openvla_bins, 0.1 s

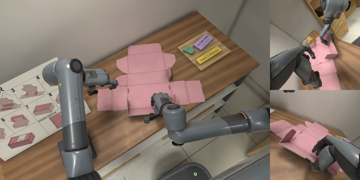R 90 82 870, -10 45 89, -6 -89 44, 36, tips 17 15 124, 25 68 125, 6 67 124, -15 69 121. L -127 -1 794, 7 41 91, -91 39 -10, 28, tips 17 -16 108, 27 -77 108, 6 -44 75, -13 -41 67. Base. Camera 858, -7 -47 -88

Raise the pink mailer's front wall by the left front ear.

128 127 128 128 128 128 81 128 128 128 128 126 128 128 127 128 128 127 128 128 128 128 128 128 128 74 128 128 128 128 128 128 128 128 128 128 128 128 128 128 128
